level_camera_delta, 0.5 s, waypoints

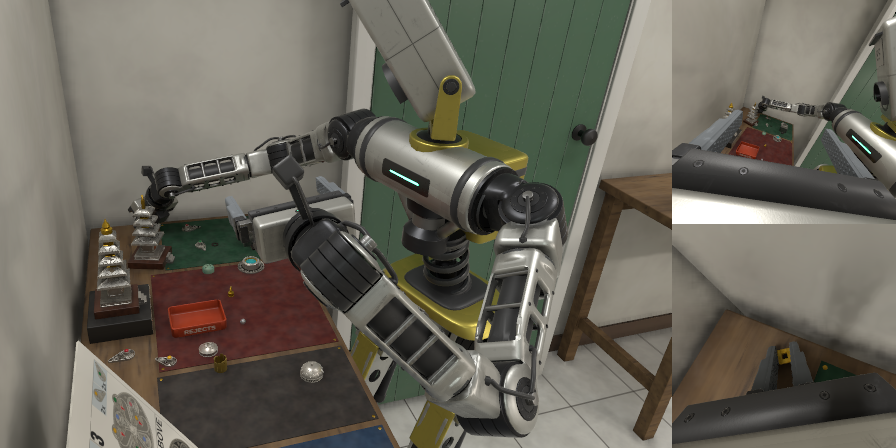R -480 736 1357, -51 77 38, 60 0 80, 17. L -56 309 661, -37 7 93, 92 -12 38, 110. Base. Camera 750, 3 46 89, 100 -6 0

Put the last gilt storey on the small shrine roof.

R506441492500496500492 L500500500 B500500500
